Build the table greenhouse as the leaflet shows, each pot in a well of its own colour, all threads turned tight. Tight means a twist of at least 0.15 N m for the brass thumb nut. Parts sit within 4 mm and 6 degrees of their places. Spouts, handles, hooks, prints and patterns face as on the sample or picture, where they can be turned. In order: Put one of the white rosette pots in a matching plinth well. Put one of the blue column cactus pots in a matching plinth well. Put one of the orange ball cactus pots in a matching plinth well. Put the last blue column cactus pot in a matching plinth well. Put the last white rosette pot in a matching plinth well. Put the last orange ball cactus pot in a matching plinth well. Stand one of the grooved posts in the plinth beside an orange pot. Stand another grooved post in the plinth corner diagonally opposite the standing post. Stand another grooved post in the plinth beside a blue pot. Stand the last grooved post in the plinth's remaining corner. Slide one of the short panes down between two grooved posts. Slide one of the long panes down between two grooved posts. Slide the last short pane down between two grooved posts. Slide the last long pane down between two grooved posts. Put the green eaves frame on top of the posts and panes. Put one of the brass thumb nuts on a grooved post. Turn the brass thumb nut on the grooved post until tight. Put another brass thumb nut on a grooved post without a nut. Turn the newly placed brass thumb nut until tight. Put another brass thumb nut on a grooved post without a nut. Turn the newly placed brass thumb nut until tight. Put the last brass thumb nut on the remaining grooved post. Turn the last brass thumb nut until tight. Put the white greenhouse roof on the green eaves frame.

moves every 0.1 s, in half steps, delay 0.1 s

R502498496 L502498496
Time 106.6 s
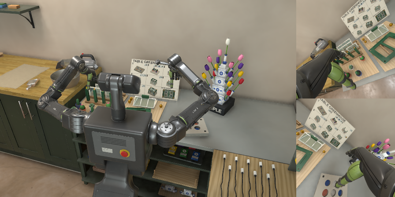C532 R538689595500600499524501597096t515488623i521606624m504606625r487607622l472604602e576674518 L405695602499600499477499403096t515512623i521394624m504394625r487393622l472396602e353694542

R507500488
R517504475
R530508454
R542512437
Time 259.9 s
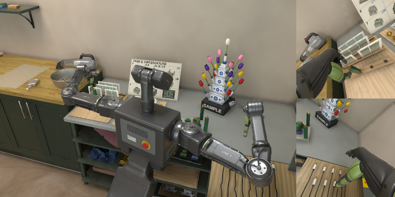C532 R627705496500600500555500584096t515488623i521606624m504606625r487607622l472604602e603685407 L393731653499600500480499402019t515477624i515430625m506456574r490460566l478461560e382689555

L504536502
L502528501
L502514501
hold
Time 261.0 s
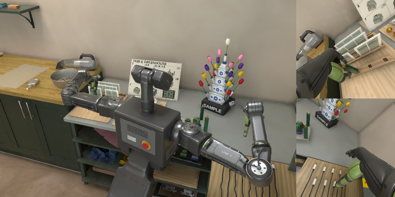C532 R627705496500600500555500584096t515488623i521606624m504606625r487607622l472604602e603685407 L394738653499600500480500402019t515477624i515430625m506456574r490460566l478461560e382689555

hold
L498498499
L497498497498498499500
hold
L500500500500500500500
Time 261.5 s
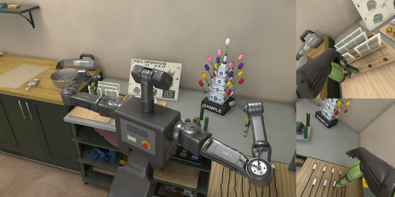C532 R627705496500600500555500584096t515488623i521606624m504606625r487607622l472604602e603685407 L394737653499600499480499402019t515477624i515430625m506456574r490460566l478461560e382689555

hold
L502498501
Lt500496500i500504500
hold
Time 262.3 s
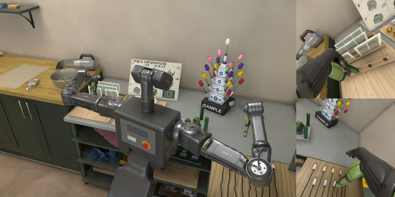C532 R627705496500600500555500584096t515488623i521606624m504606625r487607622l472604602e603685407 L394738653499600499480499402010t515471624i515436625m506456574r490460566l478461560e382689555

Lt500496500i501505500
Lt500499499i500502499
Lt500494498i501507498m500500498r500500499l501499499
Lt501488496i502512496m500500497r500500497l501499497
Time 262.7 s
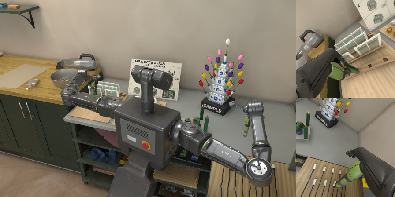C532 R627705496500600500555500584096t515488623i521606624m504606625r487607622l472604602e603685407 L394738653499600499480499402008t515470624i515439625m506456574r490460566l478461559e382689555

L502496501t501486496i502513496m500500497
L503478499t501486496i502513496m500500497r500500497l501500497
L501456498m500500497r500500497
L501434498m500500497l500500498
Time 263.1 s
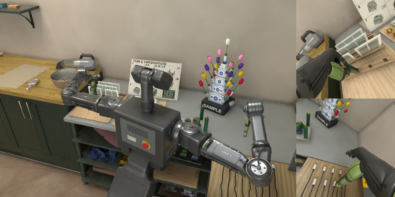C532 R627705496500600500555500584096t515488623i521606624m504606625r487607622l472604602e603685407 L394733653499600500480499402006t515469624i516440625m506456570r490460562l479460556e382689555

L503416499m500500497r500500497l500500498
L507402499
L514400497499504502500m500500497r500499497l500499498
L541408496499510502500
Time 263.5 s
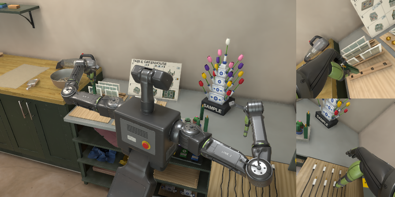C532 R627705496500600500555500584096t515488623i521606624m504606625r487607622l472604602e603685407 L394716652499600500480499402006t515469624i516440625m507456567r491460559l479460554e383688557

L571426491500516500500t502486496m500500497l500499498
L592456487500522500500m500500497r499499499
L602480485498524499500
L607498483498526499500
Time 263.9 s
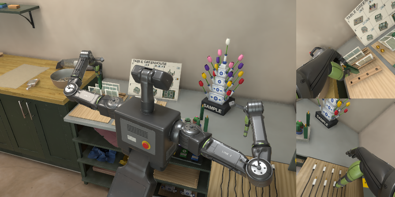C532 R628705496500600500555500584096t515488623i521606624m504606625r487607622l472604602e603685407 L413703650499600500465499406006t515468624i516439625m507456563r490459557l478459552e386686563

L606508480501526498500t502487496m500499500r500499499l500499499
L608514476501526498500
L607514474499526497500
L603514472498526499500
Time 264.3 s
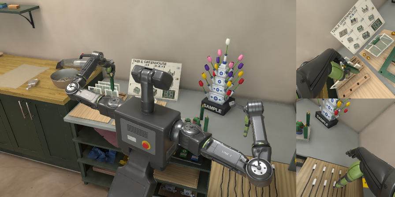C532 R628705496500600500555500584096t515488623i521606624m504606625r487607622l472604602e603685407 L436706645500600500448500415007t516468624i516439625m507455563r490458556l478458551e388686565

L602514470500526500500
L603514468500526500500
L599512466500526500500
L601512462500526500500
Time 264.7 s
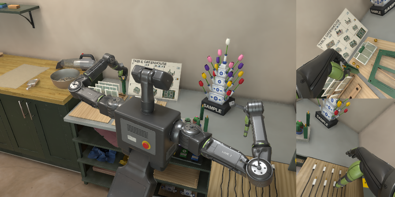C532 R628705496500600500555501584096t515488623i521606624m504606625r487607622l472604602e603685407 L455709639499600500434499425007t516468624i516439625m507455563r490458556l478458551e390685569

Re499500502 L600514460501526498500e523492527
L599514457501526498500e527490529
L595512456500526500500e532492531
L594514453498526499500e535496535
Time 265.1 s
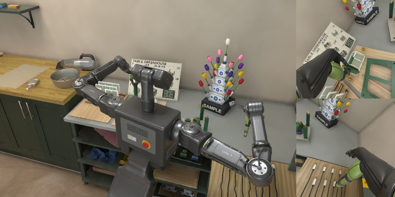C532 R628705496500600500555500584096t515488623i521606624m504606625r487607622l472604602e603685407 L477712630499600500421500439007t516468624i516439625m507455563r490458556l478458551e396684575

L595512451498526499500e539494536
L594514449500526500500e542490535
L590514447501526498500e548492536
Re498496499 L589514444500526500500e553496538
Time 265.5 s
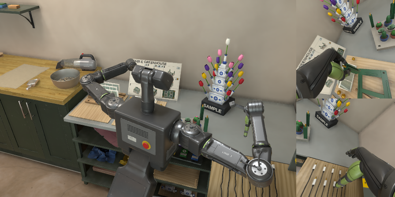C532 R628705496500600500555501584096t515488623i521606624m504606625r487607622l472604602e603686407 L497715619499600500410499456007t516468624i516439625m507455563r490458556l478458551e405682583

L590512443500526500500
L588514442501526498500
L585516438501526498500
L582516435500524500500
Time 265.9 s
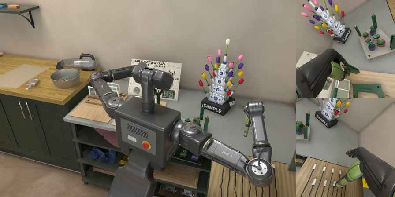C532 R628705496499600500555501584096t515488623i521606624m504606625r487607622l472604602e603685407 L519719605499600500403499477007t516468624i516439625m507455563r490458556l478458551e421682593

L579518436500524500500
L571526441498522499500e567500522
L561534450499518497500
L538534466501512498500
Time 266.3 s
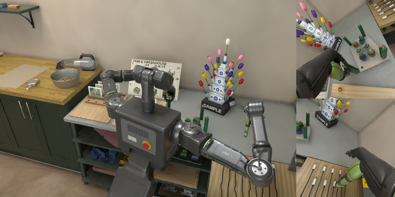C532 R628705496499600500555501584096t515488623i521606624m504606625r487607622l472604602e603685407 L535725592499600500400499493007t516468624i516439625m507455563r490458556l478458551e436683599

L519534480500508500500
L506520492
hold
L497498501501500498500
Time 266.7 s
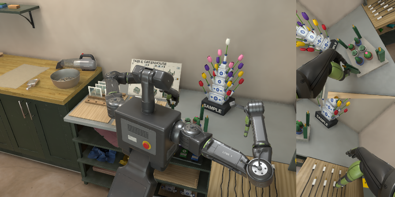C532 R628705496499600500555501584096t515488623i521606624m504606625r487607622l472604602e603685407 L538730589499600500400499497007t516468624i516439625m507455563r490458556l478458551e439685599

hold
hold
L493502501499502497500
L490508502500502496500
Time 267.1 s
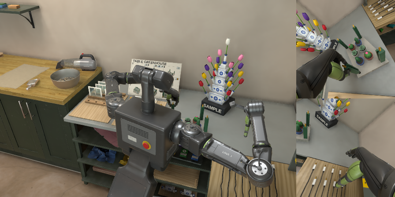C532 R628705496499600500555501584096t515488623i521606624m504606625r487607622l472604602e603685407 L537730589500600500400500497007t516468624i516439625m507455563r490458556l478458551e438685599

L493510501
L496512500
L498512499
L497512501
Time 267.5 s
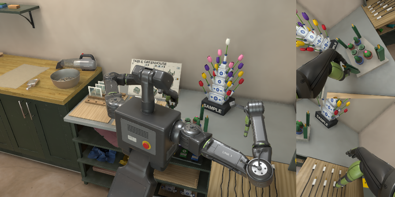C532 R628705496499600500555501584096t515488623i521606624m504606625r487607622l472604602e603685407 L537733589501600500400501498007t516468624i516439625m507455563r490458556l478458551e437687599

hold
L497504501
hold
hold
L497508501t502477492i504523490m500500501r500500501l500500501
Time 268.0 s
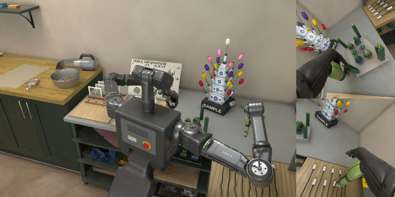C532 R628705496499600500555501584096t515488623i521606624m504606625r487607622l472604602e603685407 L537733589502600500400502498006t516468624i516439625m507455563r490458556l478458551e437687599

L497514501t504464483i507535480
L496516500t505460479i508539476r500499500
L496518500l501500500
L496522500t506460479m500500499
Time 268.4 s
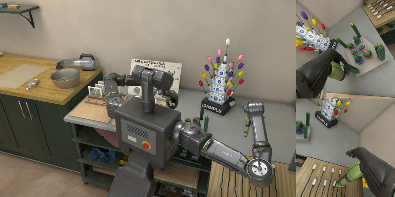C532 R628705496499600500555500584096t515488623i521606624m504606625r487607622l472604602e603685407 L537735589502600500400502498005t515467623i516440625m507455564r490457557l478458552e437688599

L496524500
Lt506462480l500500499
hold
hold
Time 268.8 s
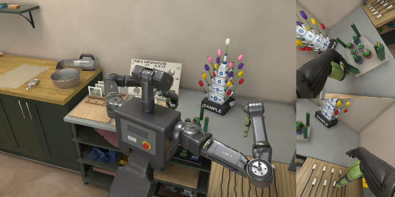C532 R628705496499600500555500584096t515488623i521606624m504606625r487607622l472604602e603685407 L537736589502600500400502498004t516466623i516439625m507455563r490457556l478458551e437689599

L493520501
L492524503
L492522503
hold
hold
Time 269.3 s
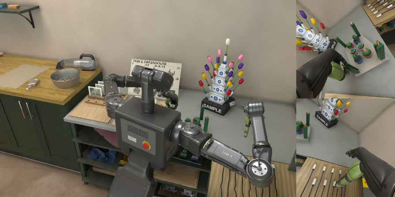C532 R628705496499600500555500584096t515488623i521606624m504606625r487607622l472604602e603685407 L537737589503600500400503498004t516466623i516439625m507455563r490457556l478458551e436689599

L496508500
L497502501
L499502502
L497502501
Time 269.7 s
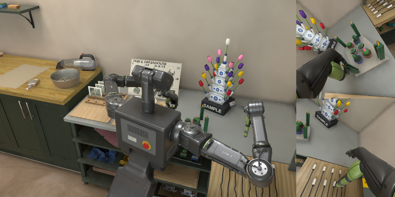C532 R628705496499600500555501584096t515488623i521606624m504606625r487607622l472604602e603685407 L537737589502600500400502498004t516466623i516440625m507455563r490457556l478458551e436689599

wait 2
Lt504470487i506532484
Lt501489497i502512496
Lt500501500i500499500
Lt500503500i500497500
Lt500504500i500495500
Lt500509500i500491500m500502503r500502503l500502504
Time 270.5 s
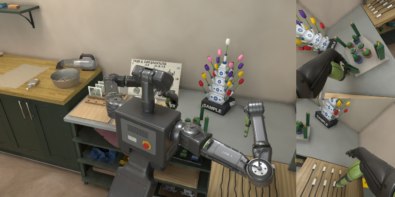C532 R628705496499600500555501584096t515488623i521606624m504606625r487607622l472604602e603685407 L537737589502600500400502498009t516469624i516436625m507455563r490457556l478458551e436689599

Li499492500m500502507r500501503l500501503
Lt499505500i499496500m500501509r500502506l501502506
L498494499i499500500r500501505l500500503
L498482499i500501500m499499504r500500504l500500503
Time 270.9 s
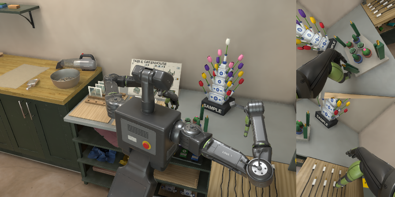C532 R628705496499600500555501584096t515488623i521606624m504606625r487607622l472604602e603685407 L536737590501600500400501498020t515477624i515429625m507457571r490459561l478460556e436689599

L498466499t500500501r500500502l500500502
L498450499m500500502r500500502
L498442499e504468500
L497446501m500500501l501500501
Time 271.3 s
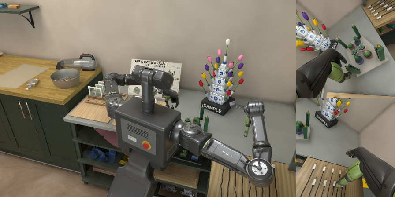C532 R628705496499600500555501584096t515488623i521606624m504606625r487607622l472604602e603685407 L537729589501600500400501498020t515477625i515429625m506457574r490459565l478460558e437684599

L496458500r500501501
L496476498
Ll500501501
hold
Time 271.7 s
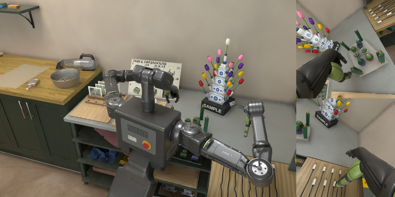C532 R628705496499600500555501584096t515488623i521606624m504606625r487607622l472604602e603685407 L536722589501600500400501498020t515477625i515429625m506457574r490460566l479460559e437682599

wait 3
L496500500
L494500499
hold
hold
